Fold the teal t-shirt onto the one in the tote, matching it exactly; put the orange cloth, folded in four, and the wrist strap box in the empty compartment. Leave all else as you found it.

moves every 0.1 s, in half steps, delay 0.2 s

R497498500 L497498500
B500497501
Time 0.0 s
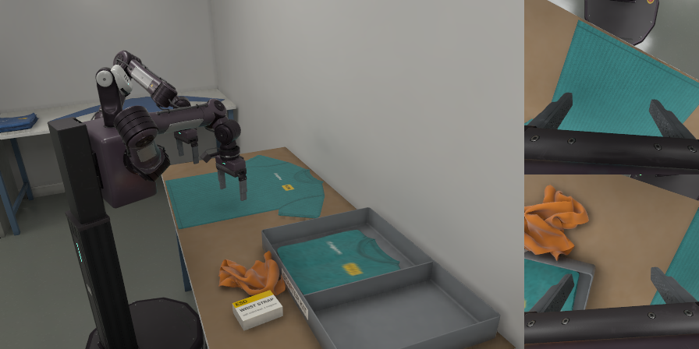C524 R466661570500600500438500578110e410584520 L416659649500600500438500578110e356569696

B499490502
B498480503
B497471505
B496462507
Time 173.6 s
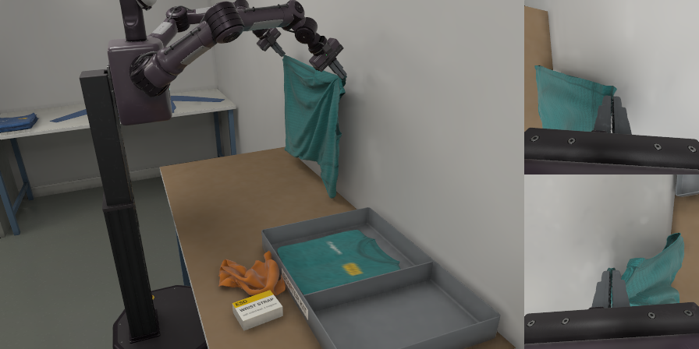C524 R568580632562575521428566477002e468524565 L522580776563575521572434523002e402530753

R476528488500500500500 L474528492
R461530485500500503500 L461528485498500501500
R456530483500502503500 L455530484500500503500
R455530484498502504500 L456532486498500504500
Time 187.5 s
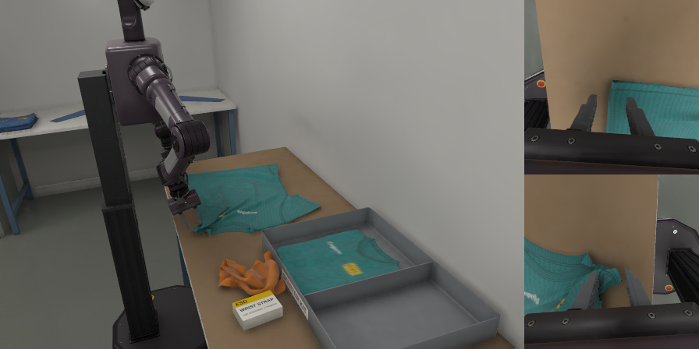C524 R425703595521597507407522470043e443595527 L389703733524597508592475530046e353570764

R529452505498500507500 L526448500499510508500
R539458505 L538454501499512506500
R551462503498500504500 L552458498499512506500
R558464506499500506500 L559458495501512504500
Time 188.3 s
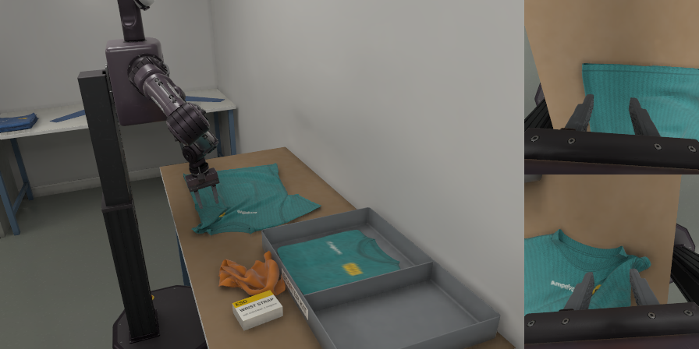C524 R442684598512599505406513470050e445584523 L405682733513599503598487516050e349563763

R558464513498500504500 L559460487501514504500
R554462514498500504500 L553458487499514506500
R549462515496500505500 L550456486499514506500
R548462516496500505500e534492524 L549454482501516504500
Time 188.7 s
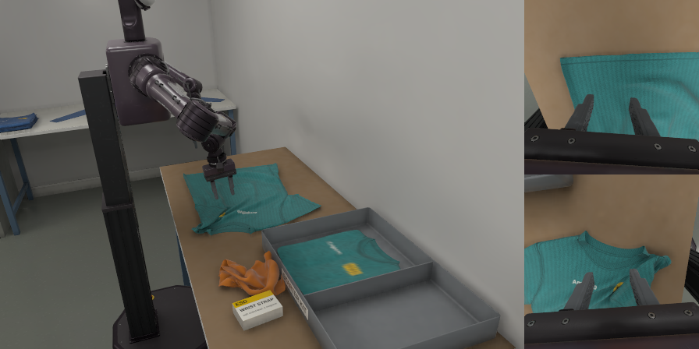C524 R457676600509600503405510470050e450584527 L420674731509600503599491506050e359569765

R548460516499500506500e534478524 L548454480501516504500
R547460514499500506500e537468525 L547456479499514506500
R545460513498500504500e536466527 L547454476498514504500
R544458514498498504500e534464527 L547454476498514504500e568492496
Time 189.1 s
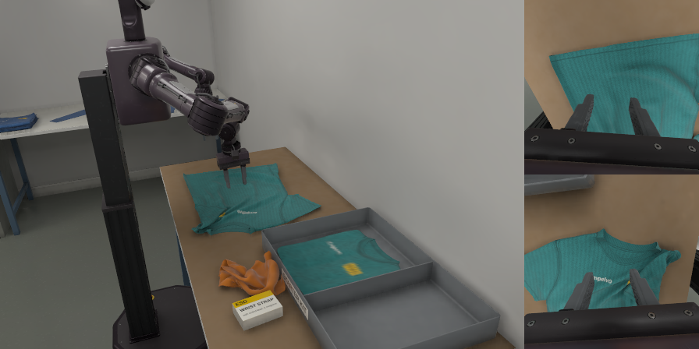C524 R468668604505600502405505470050e457581531 L432664727506600502600494495050e370572766

R538462513e528464523 L540458476499514506500e566484494
R533468510500500503500e522470521 L532464480501512504500e556486494
R522476506e516478518 L522474483500508503500e541488494
R514484505498500501500e514484515 L514482489498506501500e531484494
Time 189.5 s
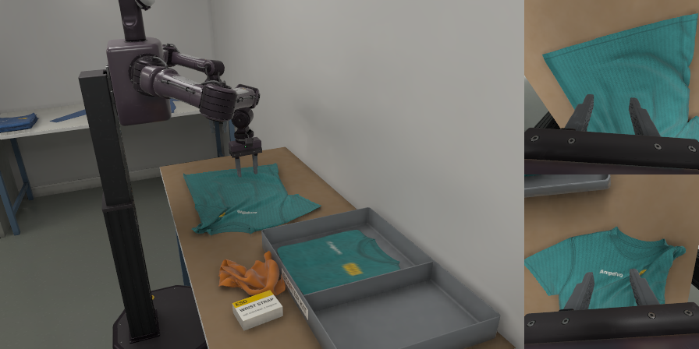C524 R478659607502600501405502469050e464573537 L442654723502600500599498484050e384571765

R507490502 L505488494e519490495
R500496500500500500500
L496500498500500500500
R497500500
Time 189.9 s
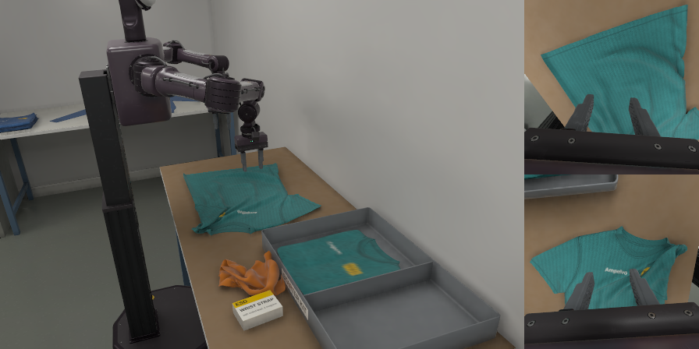C524 R483655608500600500405500469050e466569539 L446650720500600500598500479050e390568765

hold
B498496504
B495490511
L498498497 B491483519
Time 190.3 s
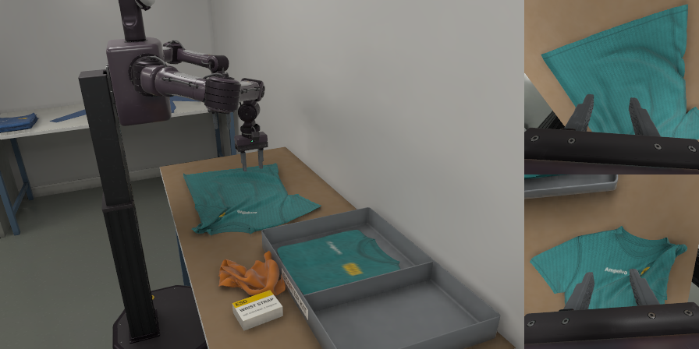C524 R482655608500600500405500469050e466569539 L446650720500600500598500479050e390568765

B487476527
B483470534
B481464541
B479458547
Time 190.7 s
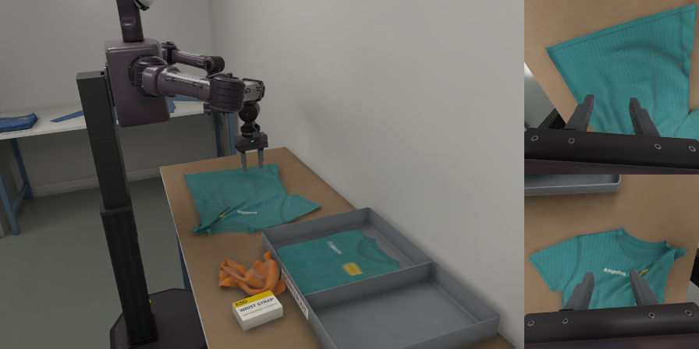C524 R482655607500600500407500464050e470569536 L440651717500600499599500485050e381568758

B476452553
B474448557
B473445561
B471442565
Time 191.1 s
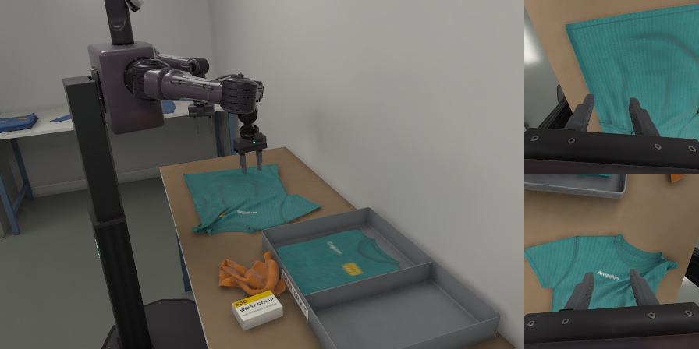C524 R482655602500600500413500451050e480569531 L424650705501600500600499499050e360568737

B470439568
B470437569
B470437569
B470438569
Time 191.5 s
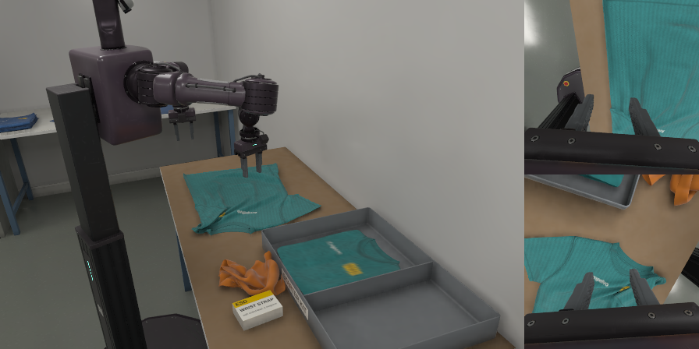C524 R482655596500600500424500435050e494569525 L406650685501600500598499519050e337568704

B470439568
B471440566
R499498498 B472443563
B474447559
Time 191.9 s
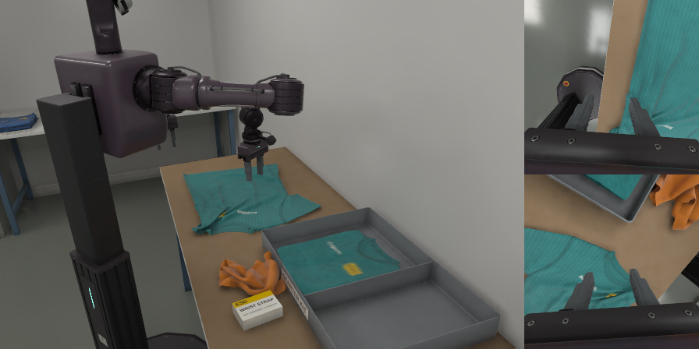C524 R485655589500600500440500420050e511569523 L391650660500600500592500539050e319568664

B475451555
B478456549
B480462543
B483468537
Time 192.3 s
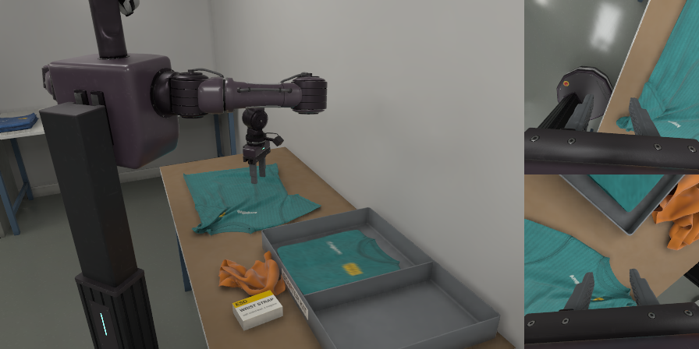C524 R488655584500600500456500410050e526569524 L383650636500600500583500555050e311568627

B486474530
B490481522
B493488514
hold
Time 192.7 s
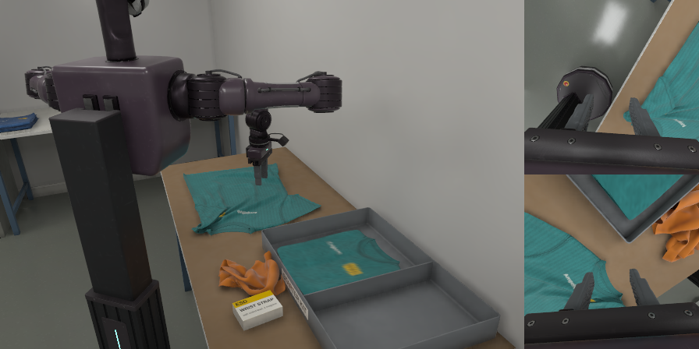C524 R490655581500600500466500406050e535569526 L380650621500600500576500565050e310568604

hold
hold
hold
hold
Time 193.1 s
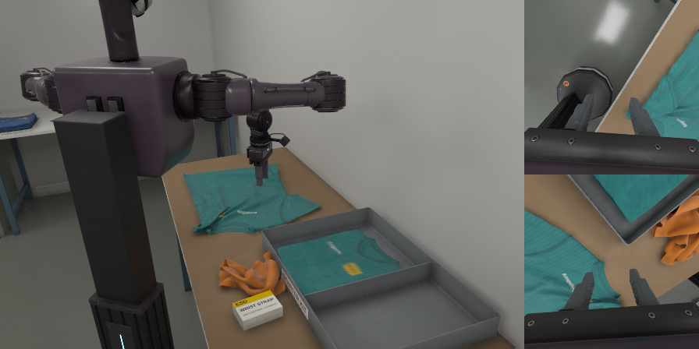C524 R491655580500600500469500405050e537569527 L379650617500600500575500567050e310568599

hold
hold
hold
hold
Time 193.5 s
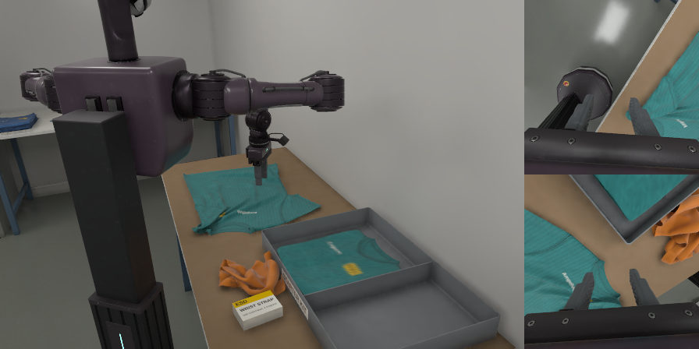C524 R490655580500600500469500405050e537569526 L379650618500600500575500566050e309568599

hold
R501504502500498500500 L505504496500496500500
R505508506500496500500e497494510 L512510493500492500500e515498513
R507514512500492500500e495488516 L520516490500486500500e519492518
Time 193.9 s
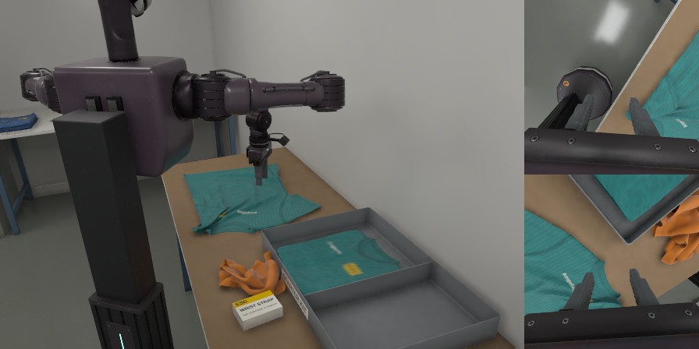C524 R490655581500600500469500405050e537569526 L379650618500600500575500567050e310568599

R509516518500490500500e493488521 L526518488500482500500e524492522
R512522521500488500500e493496521 L532524485500478500500e535496526
R514526525502486499500e493502521 L536530485500474500503e542496528
R514528525500486500500 L538532483500474500500e542498528
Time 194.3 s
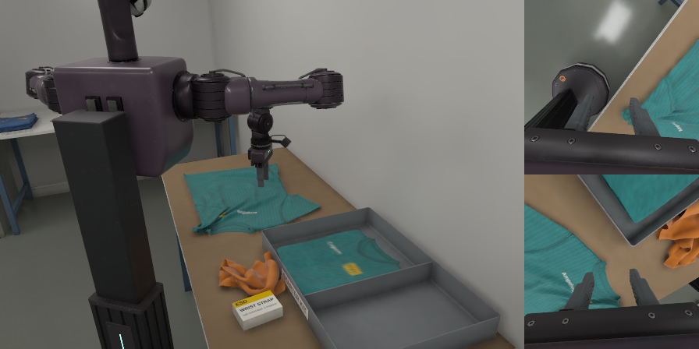C524 R492658583500600500474500403050e536567529 L383654616500600500568500574050e313567602

R515526526500486500500 L536530482502474499500e542498525
R514526527502486499500 L538530483502474499500
R512526526502486499500 L538530483500474500500
R512526526500486500500 L536532482500474500500
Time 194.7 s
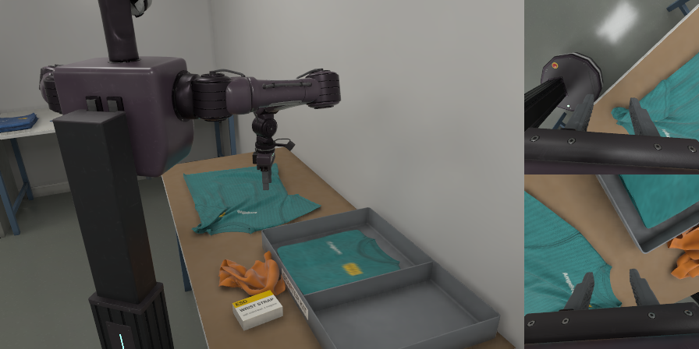C524 R495665590500600500485500401050e534568533 L391661613500600500552500586053e322566607

R512526526500486500497 L538530483500472500500
R512526526501484502500 L538530483500472500500
R512526526501486502500 L538530483500474500503
R512526526502486499500 L536530482499474498500
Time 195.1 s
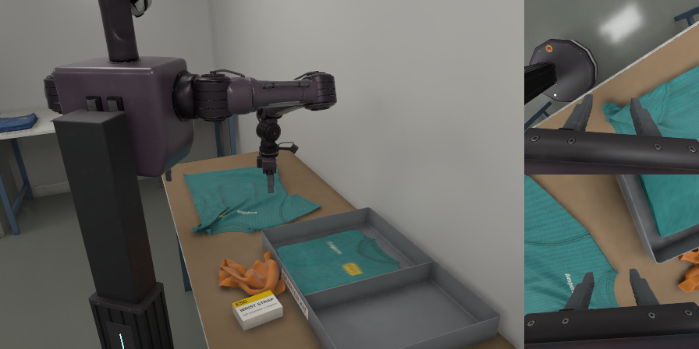C524 R498671596500600500495500400050e532571538 L400668609500600500533500594053e332571611

R512526526502486499500 L536530482502474499504
R514526527502486499500 L536532485502474499500
R512526526500486500500 L536532485500474500500
R512526526500486500500 L536530485500474500500e545522503
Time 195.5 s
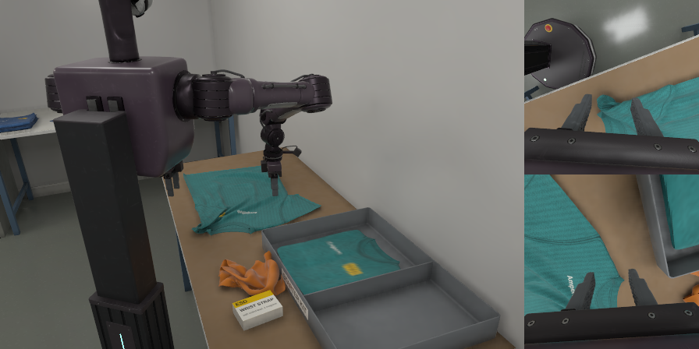C524 R502677602500600500507500400047e529573542 L408675606500600500513500599057e341577613

R514526527502486499500 L536530482500474500500
R514526527502484499500 L536530482500474500500
R512526526500486500500 L536530485500474497503
R510522523500488500500 L532526485502476499500
